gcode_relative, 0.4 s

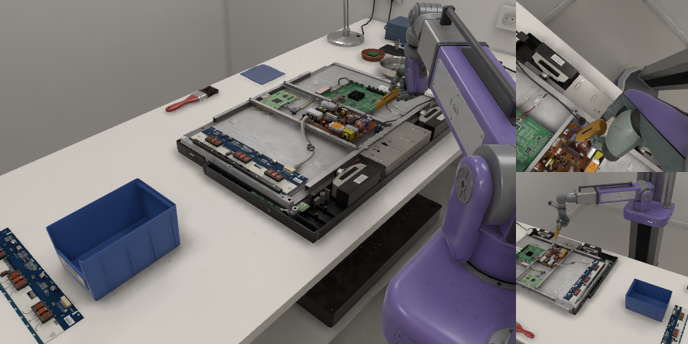R 506 -455 1000, 67 -2 -75, -75 0 -67, 3, tips 15 29 122, 16 61 122, 7 33 70, -8 29 64, -18 31 57. Camera -45 626 1596, 57 -56 -59, -71 -70 -2

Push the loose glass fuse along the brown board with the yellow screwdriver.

G91 G1 X-0.1 Y-3.3 Z-0.9 A0.0 B0.0 C0.0 S0.0
